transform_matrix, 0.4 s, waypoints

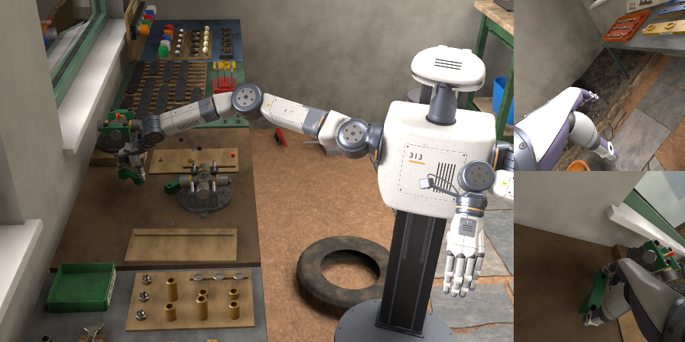R 107 -957 52, 0 0 -100, -23 -97 0, 62, tips 15 -4 125, 16 102 125, 6 44 63, -10 41 57, -22 41 51. L 476 72 220, 0 0 -100, -100 0 0, 96, tips 15 12 123, 21 -106 124, 4 -106 125, -13 -107 122, -28 -104 102. Base. Camera 1540 -38 1085, -81 -27 -52, -32 95 1
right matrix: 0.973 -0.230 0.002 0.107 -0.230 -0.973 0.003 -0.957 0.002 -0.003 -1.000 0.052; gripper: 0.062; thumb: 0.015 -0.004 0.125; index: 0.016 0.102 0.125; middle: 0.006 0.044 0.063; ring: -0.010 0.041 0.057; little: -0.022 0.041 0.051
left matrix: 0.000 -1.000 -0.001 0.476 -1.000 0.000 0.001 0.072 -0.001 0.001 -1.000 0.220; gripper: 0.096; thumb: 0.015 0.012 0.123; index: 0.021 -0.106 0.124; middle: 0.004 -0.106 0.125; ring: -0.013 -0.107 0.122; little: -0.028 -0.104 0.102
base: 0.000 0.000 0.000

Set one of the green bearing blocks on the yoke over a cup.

right matrix: 0.998 -0.060 0.004 0.116 -0.060 -0.998 -0.001 -0.897 0.004 0.000 -1.000 0.130; gripper: 0.046; thumb: 0.018 0.041 0.123; index: 0.017 0.058 0.126; middle: 0.006 0.045 0.062; ring: -0.011 0.042 0.057; little: -0.021 0.041 0.051
left matrix: 0.001 -1.000 -0.001 0.476 -1.000 -0.001 -0.001 0.073 0.001 0.001 -1.000 0.220
